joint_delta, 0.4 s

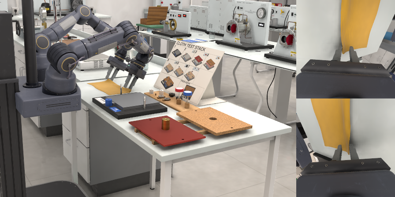R joints -9 76 22 55 -27 89 -55, 492 0 27, -49 -1 -87, 87 3 -49, 24. L joints 10 60 11 68 -27 85 -75, 487 230 27, -50 -1 -87, -87 -2 50, 24. Torso joints 524. Base. Camera -487 -1898 593, 48 83 -28, 87 -50 2

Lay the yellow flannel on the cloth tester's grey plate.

R485510497425497539482500 L487505503441500528488500 B500500500
